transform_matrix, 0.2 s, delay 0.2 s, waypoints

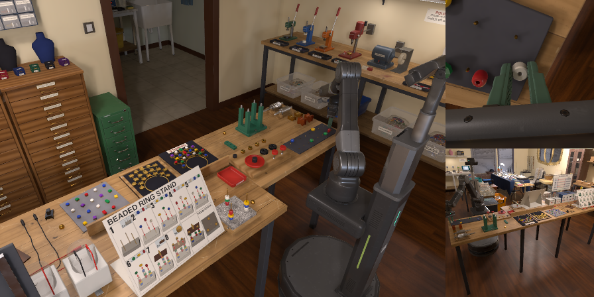R 423 -434 32, 0 0 -100, 40 -92 0, 18. Base. Camera -469 1263 1065, 61 -55 -56, -66 -75 1
matrix: 0.916 0.401 -0.001 0.423 0.401 -0.916 0.003 -0.434 0.000 -0.003 -1.000 0.032; gripper: 0.018
base: 0.000 0.000 0.000

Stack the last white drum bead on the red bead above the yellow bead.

matrix: 0.916 0.401 0.000 0.402 0.401 -0.916 0.001 -0.322 0.000 0.000 -1.000 0.082; gripper: 0.014
